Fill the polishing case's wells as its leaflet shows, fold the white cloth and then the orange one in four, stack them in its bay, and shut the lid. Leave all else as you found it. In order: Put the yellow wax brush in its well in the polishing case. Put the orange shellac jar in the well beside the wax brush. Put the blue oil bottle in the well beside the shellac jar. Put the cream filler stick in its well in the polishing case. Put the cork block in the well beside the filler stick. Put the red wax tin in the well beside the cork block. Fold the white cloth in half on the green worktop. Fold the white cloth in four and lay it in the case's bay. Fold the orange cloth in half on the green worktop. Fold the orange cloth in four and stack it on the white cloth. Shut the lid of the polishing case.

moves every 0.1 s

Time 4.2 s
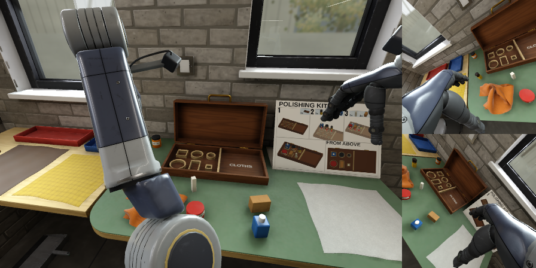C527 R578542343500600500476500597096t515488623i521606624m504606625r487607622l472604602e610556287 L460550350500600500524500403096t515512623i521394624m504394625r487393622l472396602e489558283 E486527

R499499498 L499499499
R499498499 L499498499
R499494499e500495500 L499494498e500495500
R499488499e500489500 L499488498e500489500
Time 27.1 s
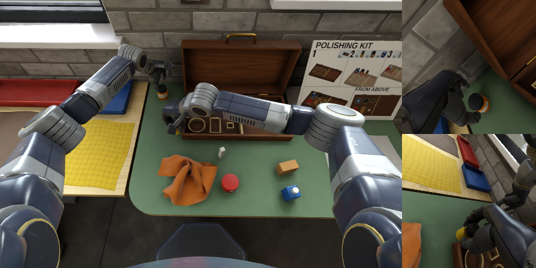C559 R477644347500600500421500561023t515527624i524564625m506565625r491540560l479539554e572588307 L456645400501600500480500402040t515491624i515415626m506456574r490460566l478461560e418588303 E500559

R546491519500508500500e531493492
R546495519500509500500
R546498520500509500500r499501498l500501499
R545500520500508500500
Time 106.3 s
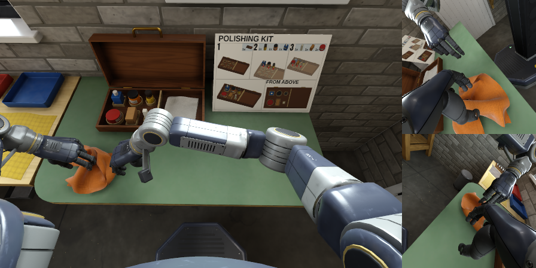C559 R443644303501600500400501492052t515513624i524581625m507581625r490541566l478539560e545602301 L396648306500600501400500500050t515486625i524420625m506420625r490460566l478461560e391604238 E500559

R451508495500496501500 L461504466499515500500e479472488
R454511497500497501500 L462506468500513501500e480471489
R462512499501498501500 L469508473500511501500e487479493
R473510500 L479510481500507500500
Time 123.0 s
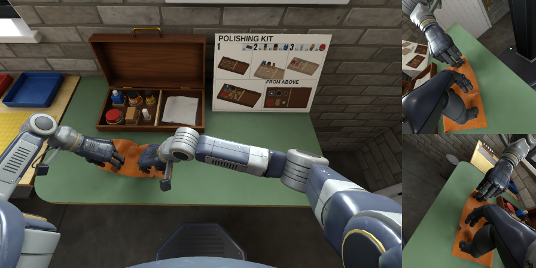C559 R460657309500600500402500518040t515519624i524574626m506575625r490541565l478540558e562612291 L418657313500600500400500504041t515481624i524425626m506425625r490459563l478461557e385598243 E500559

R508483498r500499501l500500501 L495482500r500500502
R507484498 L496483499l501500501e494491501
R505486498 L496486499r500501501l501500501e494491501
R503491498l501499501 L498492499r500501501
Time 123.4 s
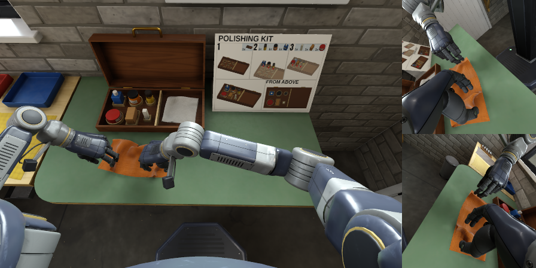C559 R462651308500600501402500519040t515519624i524574626m506575625r490540566l478540559e564611292 L416651313500600500400500504041t515481624i524426625m506425625r490459565l479461559e383595243 E500559

hold
L501499499
hold
R500500499500499501500t500504500i500495500m500496500 L502500499t500497500i500504500m500504500
R499503499500493502500t500505500i500494500 L506505500500500498500t500496500i500505500m500505500
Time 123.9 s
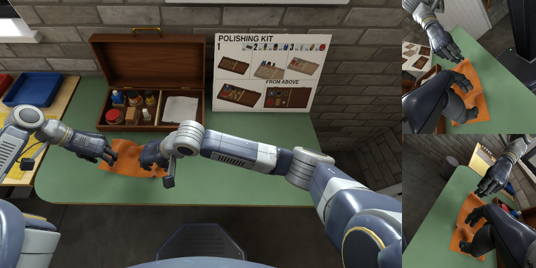C559 R462650308499600500402499518038t515520624i524573626m506574625r490540566l479539560e565610292 L415650313500600500400500504039t515481624i524427625m506426625r490460566l479461559e383594243 E500559

R497507499500488504500t500505500i500494500m500496500 L510511500500500495500i500505500m500505500
R495509500t500504500m500496500 L512516500t500497500i500504500m500504500
R493511501501497502500t500506499i499496499l500500499 L513518500t500497500i500502500
R493512500t500502500i500499500l500501500 L512516499
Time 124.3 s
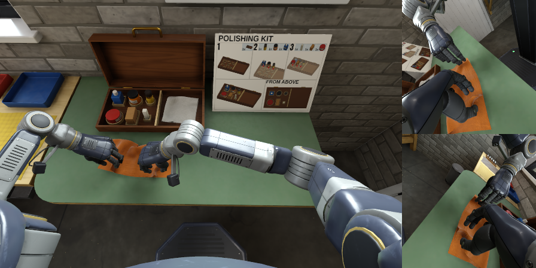C559 R460654308495600500400495507026t515526624i524567625m506568625r490540566l479539559e564610292 L420657314504600500400504504029t515477624i524433625m506432625r490460566l479461559e386598244 E500559

R494512500500500500500t500504499i500498499m500498499l500500499 L511513499t500501500
R495511500t499499500i500501500m500499500l500500501e495499502 L510509499t500496499i499503499m500503499r500500499
R496511500e496499502 L510505500t500498500i499500500m500501500r500500501
R497510500 L510502500t500497500i500501500m500501500r500500499
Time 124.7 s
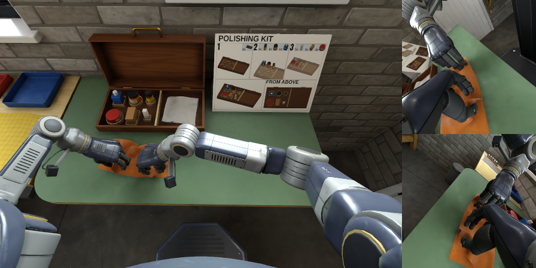C559 R457659309496600500400496506024t515528624i523566625m506567625r490540566l479539560e561610293 L424661314504600500400504504025t515474623i523434625m506434625r490460566l479461559e388601244 E500559

R498508500 L510501500t500493499i500504499m500503499r500500498l500500498
R498506499 L507503500t500501500i501500500m500501500r500499500l500501500
R499506499 L504504500t500502501i500498501m500498501r500500501l500500501
L502503499m500497501
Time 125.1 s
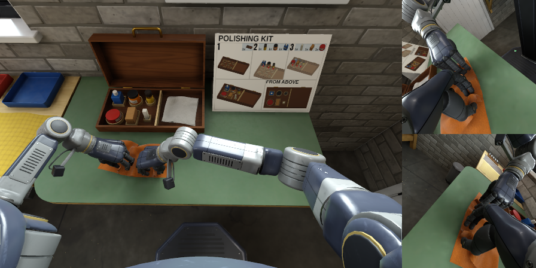C559 R456662309495600500400495507025t515526624i523567625m506567625r490540566l479539560e560611292 L427663314504600500400504504023t516472624i524434625m506435625r490459566l479461559e389602245 E500559

R501502499
hold
Rt501500501 Lt500502501
Rt501494501i500506500m500505500 Lt500506501i500496500m500496500
R503502499t501484500i500514500m500513500 L498501500t499516500i500488500m500488500
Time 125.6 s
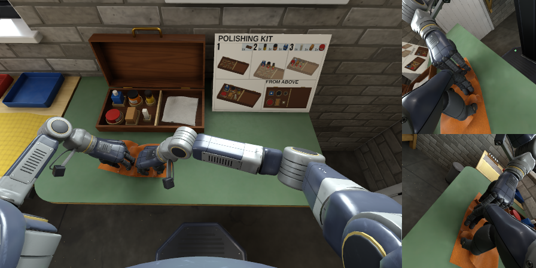C559 R456662309495600500400495507030t515525624i523570625m506570625r490540566l479539560e560611293 L427663315504600500400504504028t515474624i523431626m506430625r490460566l479461560e389602245 E500559

R505503499t501482500i500512500 L496501500t500528499i500480500m500480500
R506503499t501482500 L496501499t500535498i500479500m500479500
R506502498500500499500t500485500 L496502499t501532497
R506503498 L495502499t501523496
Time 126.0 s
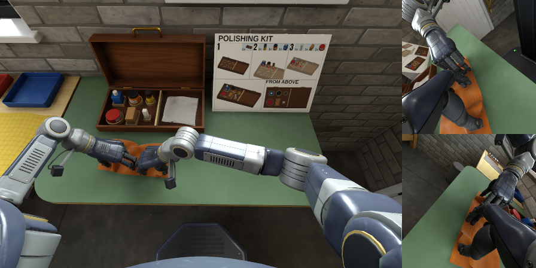C559 R457662309496600500400496507054t515511624i523580625m506580625r490540566l479539560e561611292 L426663315504600500400504504085t515508623i523408626m506408625r490460566l479461560e388602245 E500559

R505503499t500491500 L495501499e497496501
R506502499 L496500499t500493502m500503500
R506502499t500495500 L498499500500500501500t500479504i500504500m500506499r500500498l500500498
R505502499500500500500t500497500 L498499500t500470504i500509500m500510499r500500497l501500497
